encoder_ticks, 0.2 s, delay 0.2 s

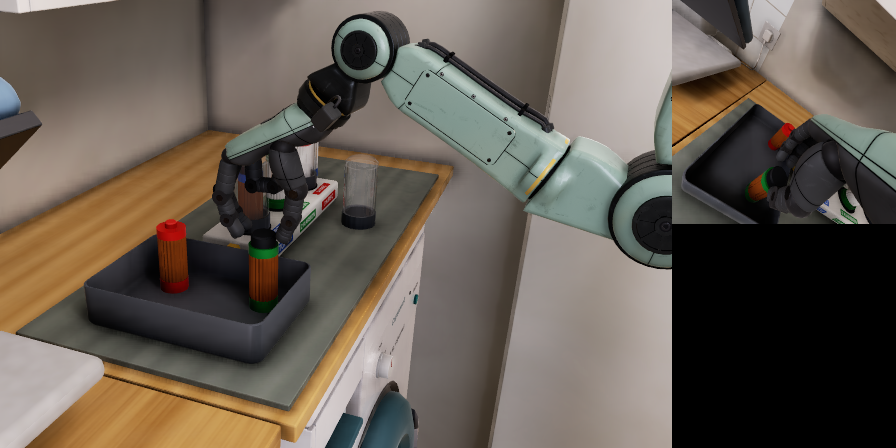R joints -17 0 118 2 -81 -2, 529 165 127, 0 0 -100, 94 34 0, 41, tips 20 26 149, 30 85 149, 8 87 150, -14 48 79. Torso joints 825. Camera -35 692 474, 59 -70 -41, -75 -66 4
1852,2044,3388,2065,1131,2021,41,20,26,149,30,85,149,8,87,150,-14,48,79,825

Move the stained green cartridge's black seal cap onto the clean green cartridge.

1852,2042,3386,2065,1136,2021,37,20,29,148,30,82,149,8,84,150,-13,48,80,825
